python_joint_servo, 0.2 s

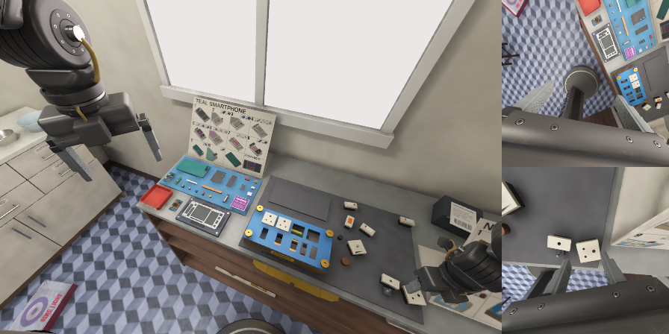R joints 83 78 -121 123 -57 -21 -50, 296 -469 885, 0 0 -100, -3 -100 0, 53. L joints 145 39 -115 131 -71 39 -152, 379 258 1267, 0 0 -100, 48 -88 0, 110. Torso joints 838. Base. Camera 129 4 1535, 69 4 -72, 6 -100 0
right.servo_j([1.443, 1.365, -2.112, 2.141, -0.997, -0.363, -0.871])
right.gripper.move(0.053)
left.servo_j([2.539, 0.684, -2.008, 2.289, -1.245, 0.689, -2.659])
left.gripper.move(0.110)
torso.move(0.838)
base.move(0.000, 0.000, 0.000)

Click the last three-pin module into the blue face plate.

right.servo_j([1.438, 1.389, -2.110, 2.134, -0.990, -0.360, -0.883])
